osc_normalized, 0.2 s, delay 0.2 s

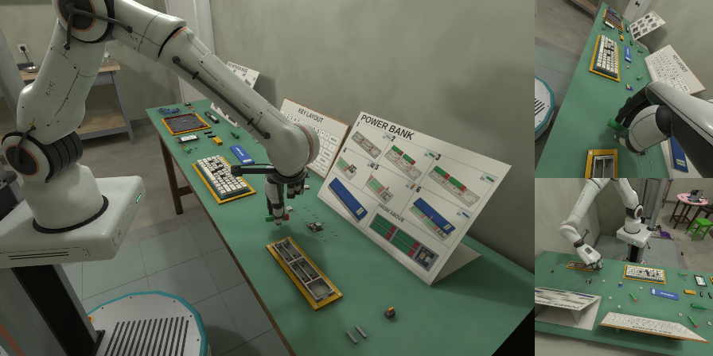R 590 -5 63, 0 -1 -100, 2 100 -1, 13, tips 21 47 176, 34 81 178, 9 82 178, -14 61 80, -31 60 72. Base. Camera 528 -659 557, 5 86 -50, 100 -8 -3

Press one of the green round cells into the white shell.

[0.071, -0.195, 0.073, -0.001, -0.001, -0.367, 1.00, 0.000, 0.000, 0.000, 0.000, 0.000, 0.000, 0.000, 0.000, 0.000, 0.000, 0.000, 0.000, 0.000, 0.000, 0.000, 0.000, 0.000, 0.000]
